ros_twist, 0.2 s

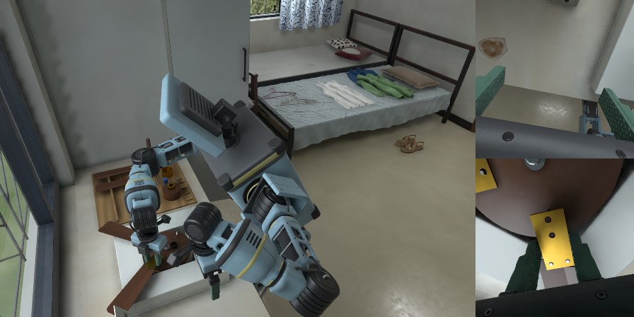R 452 126 111, 1 -1 -100, -71 70 -1, 34. L 334 400 305, -1 0 -100, 0 -100 0, 110. Base. Camera 479 947 1089, -32 -75 -58, -92 39 0

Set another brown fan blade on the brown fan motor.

right_twist: {linear: {x: 0.000, y: 0.000, z: -0.019}, angular: {x: 0.00, y: 0.00, z: 0.00}}
right_gripper: {position: 0.020}
left_twist: {linear: {x: 0.000, y: 0.000, z: 0.000}, angular: {x: 0.00, y: 0.00, z: 0.00}}
left_gripper: {position: 0.110}
cmd_vel: {linear: {x: 0.000, y: 0.000}, angular: {z: 0.00}}
